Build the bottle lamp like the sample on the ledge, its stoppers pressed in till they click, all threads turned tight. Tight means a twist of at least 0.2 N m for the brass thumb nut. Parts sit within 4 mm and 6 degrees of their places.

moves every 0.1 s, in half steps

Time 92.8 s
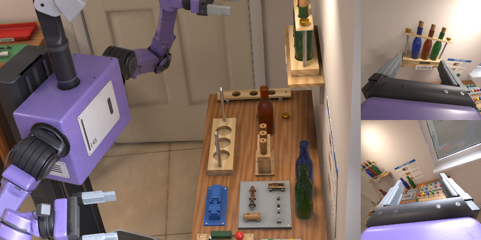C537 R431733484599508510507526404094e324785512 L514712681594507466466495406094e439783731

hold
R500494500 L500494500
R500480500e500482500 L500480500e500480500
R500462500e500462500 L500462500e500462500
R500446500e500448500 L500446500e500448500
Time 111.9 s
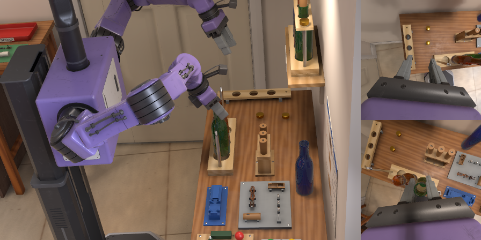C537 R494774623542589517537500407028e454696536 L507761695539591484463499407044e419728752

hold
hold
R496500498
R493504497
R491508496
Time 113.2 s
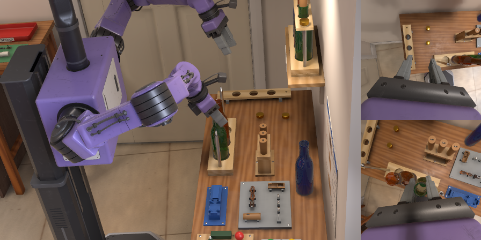C537 R493781622542589517537500407028e456698537 L507761695539591484463499407044e419728752

hold
hold
R501504498
hold
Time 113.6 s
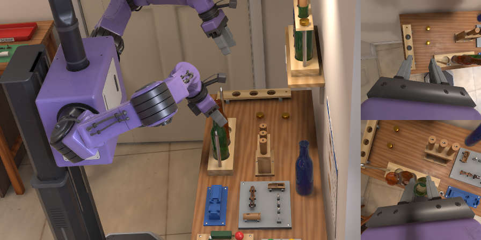C537 R493781622542589517537500407028e456698537 L507761695539591484463499407044e419728752

hold
R501504498500500500516
L500500500
hold
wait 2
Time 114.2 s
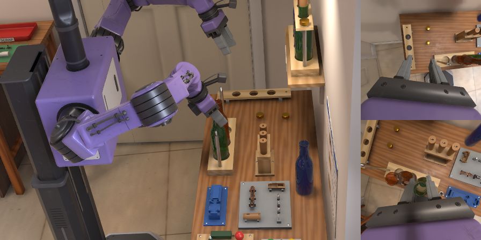C537 R493781622542589517537500407039e456698537 L507761695539591484463499407044e419728752

hold
hold
hold
R498496499
R496488498
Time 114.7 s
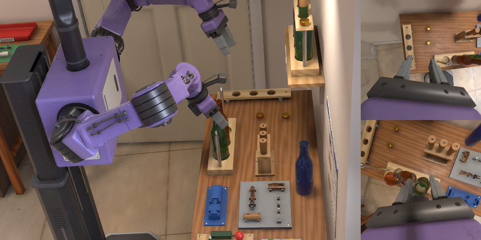C537 R493781622542589517537500407044e456699537 L507761695539591484463499407044e419728752

R495468498
R493444497
R495426491500500500508
R503422484500502500500
